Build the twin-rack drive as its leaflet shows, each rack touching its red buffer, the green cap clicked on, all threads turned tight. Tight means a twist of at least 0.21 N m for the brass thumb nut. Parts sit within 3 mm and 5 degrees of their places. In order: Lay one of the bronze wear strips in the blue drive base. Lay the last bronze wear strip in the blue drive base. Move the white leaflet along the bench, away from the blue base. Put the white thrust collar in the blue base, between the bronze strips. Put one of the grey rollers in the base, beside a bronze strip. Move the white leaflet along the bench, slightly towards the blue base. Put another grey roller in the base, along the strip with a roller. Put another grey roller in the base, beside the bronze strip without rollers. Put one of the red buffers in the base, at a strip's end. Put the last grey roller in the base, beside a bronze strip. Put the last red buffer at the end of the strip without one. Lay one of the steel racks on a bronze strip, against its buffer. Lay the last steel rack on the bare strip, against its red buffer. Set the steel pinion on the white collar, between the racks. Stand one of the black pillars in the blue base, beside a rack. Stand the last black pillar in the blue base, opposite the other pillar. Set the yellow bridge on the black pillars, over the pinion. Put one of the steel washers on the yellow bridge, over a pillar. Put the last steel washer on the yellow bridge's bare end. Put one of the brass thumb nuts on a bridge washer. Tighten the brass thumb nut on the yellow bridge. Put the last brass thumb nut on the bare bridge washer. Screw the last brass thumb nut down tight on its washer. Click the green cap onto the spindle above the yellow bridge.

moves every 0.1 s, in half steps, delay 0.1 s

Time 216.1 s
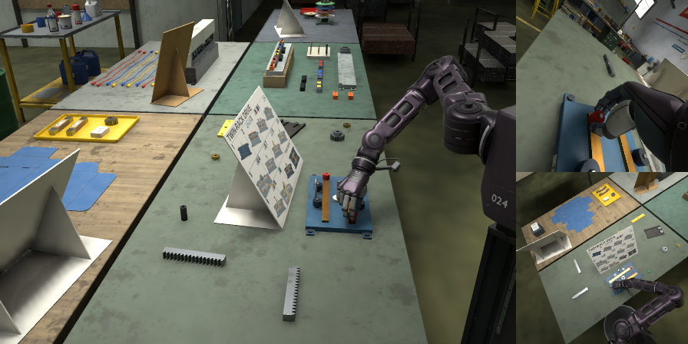C527 R557675523492599488439485422021t513521605i520554605m506555605r492535551l482534546e622595567

Ri500508500m500508500r500500502l500499502
Rt500494500l501499502
Rt500496500r500500502l501499502
Rl500499502
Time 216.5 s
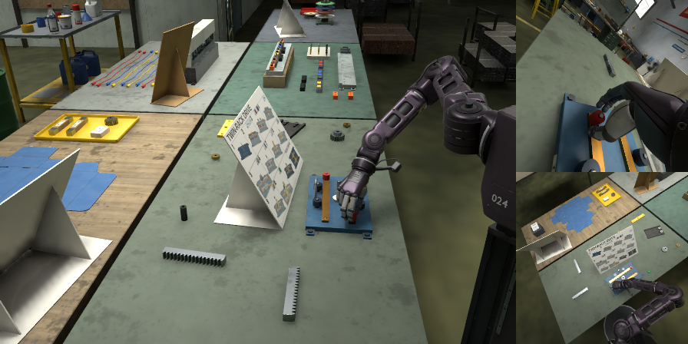C527 R557675523492599488439486422035t512515605i520562605m506563605r492535553l482533548e622594567

Rr500500502
Rl500500501e489488501
Rr500499501e476476501
Re469472501
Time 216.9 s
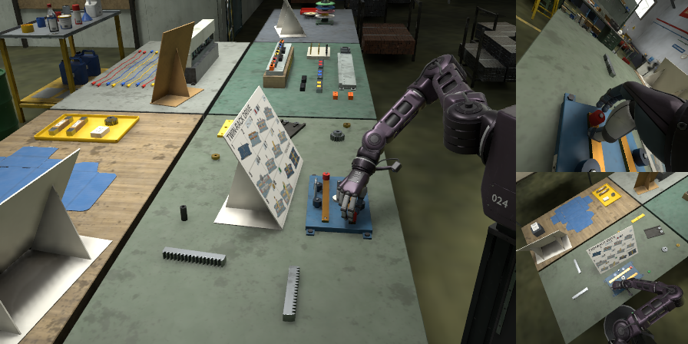C527 R557675523492599488439486422036t512514605i520562605m506563605r492534555l482533550e620592567

Rt500499499e474476500
R500496497
R500488497
R500470497t500502500
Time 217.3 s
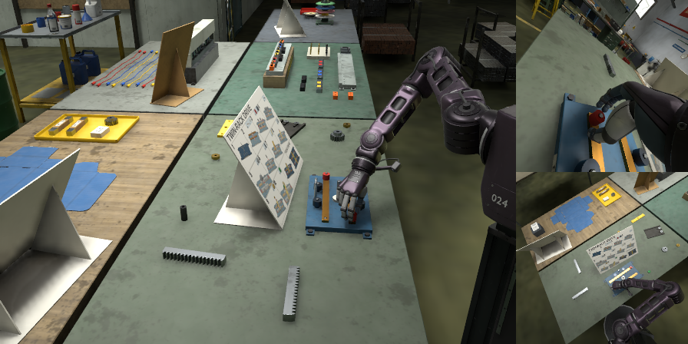C527 R557674523492599488439486422037t512513604i520562605m506563605r492534555l482533550e617588567

R500450497t500503501
R500432497e517448485
R498422496
R499418494
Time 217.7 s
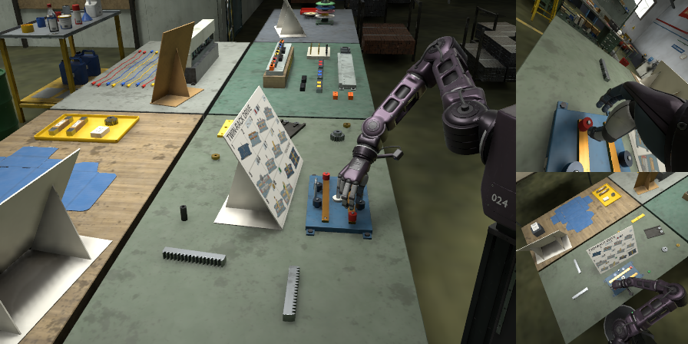C527 R557662523492599488438486422034t513516605i520562605m506563605r492534555l482533550e620578564

R500420497e527448475
R500430497e520448475
R498452496498498499500e499450479
R495470496e485458483
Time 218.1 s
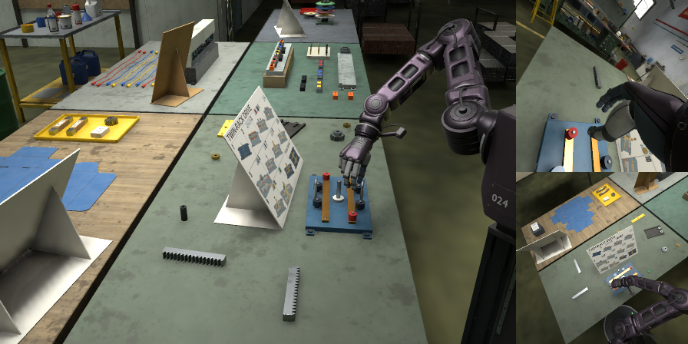C527 R557648523492599488439486422034t513516605i520562605m506563605r492534555l482533550e623567559

Re486476492
hold
hold
hold
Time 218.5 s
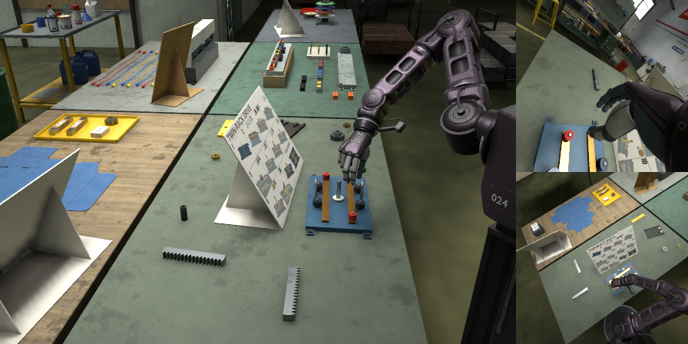C527 R557646523492599488439486422034t513516605i520562605m506563605r492534555l482533550e622564558

hold
hold
hold
R493500499502496501500
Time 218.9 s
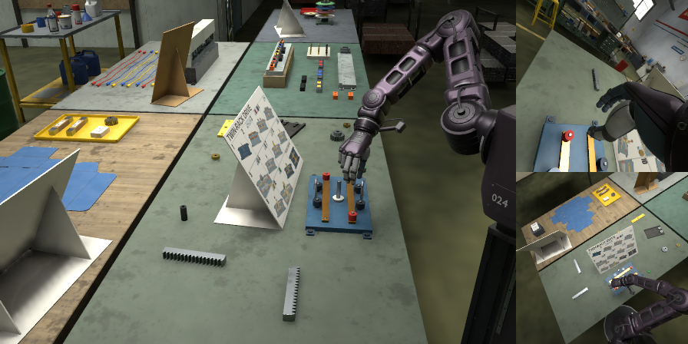C527 R557646523492599488439486422034t513516605i520562605m506563605r492534555l482533550e622564558

R482502501503492502500
R462506503508484503500e463516514
R443508504512478507500e447526519
R423508503514472511500e434534522
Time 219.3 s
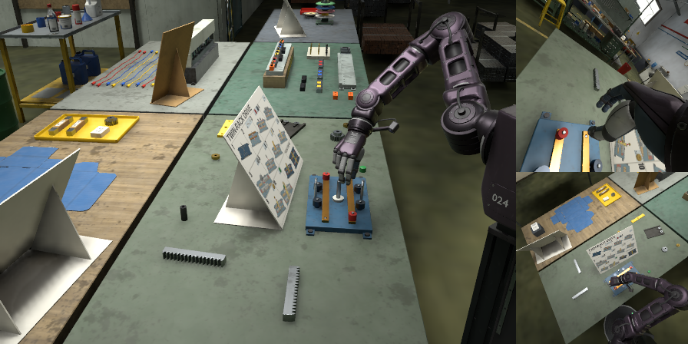C527 R552647524491599490446487417034t513516605i520562605m506563605r492534555l482533550e618565559

R404508498516468515500e420540521
R387508492518466519500e405550517
R368506483518466522500e393558510
R357500471519468525500e388564500
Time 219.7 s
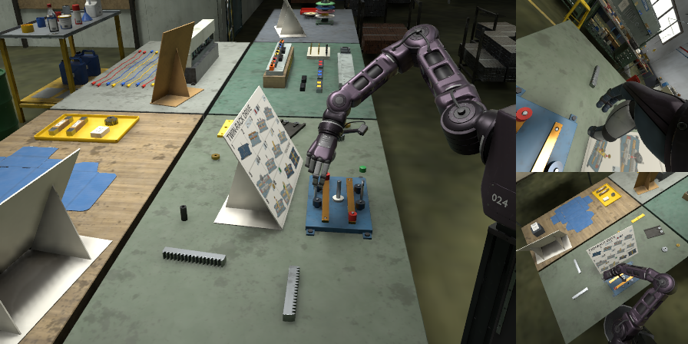C527 R529649524480598499469493405034t513516605i520562605m506563605r492534555l482533550e597576564

R347494458517472526500e383570490
R343490447516478528500e381576477
R345486439513486528500e385576465
R351484434510492526500
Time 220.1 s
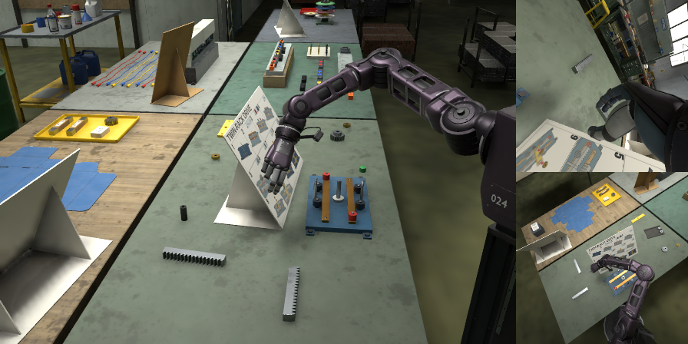C527 R501648516466594504485499401034t513516605i520562605m506563605r492534555l482533550e579587561

R362484429505498522500
R381488431502504517500
R395492433499508514500
R413500439498510509500e432558428
